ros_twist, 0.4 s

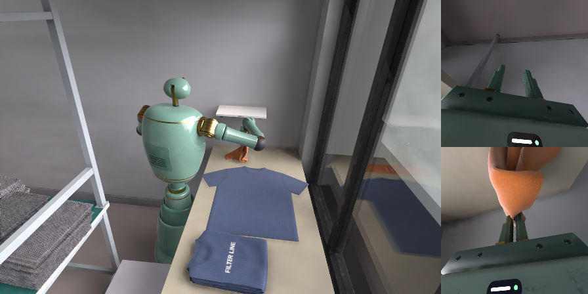R 538 -296 992, 52 24 -82, -34 94 6, 7. L 318 159 813, 31 1 -95, -2 100 0, 39. Base. Camera -1192 -948 1877, 79 40 -47, 46 -89 1

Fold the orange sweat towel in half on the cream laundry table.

right_twist: {linear: {x: 0.065, y: -0.172, z: -0.037}, angular: {x: 0.15, y: 0.05, z: -0.01}}
right_gripper: {position: 0.004}
left_twist: {linear: {x: 0.000, y: 0.000, z: 0.000}, angular: {x: 0.00, y: 0.00, z: 0.00}}
left_gripper: {position: 0.039}
cmd_vel: {linear: {x: 0.000, y: 0.000}, angular: {z: 0.000}}
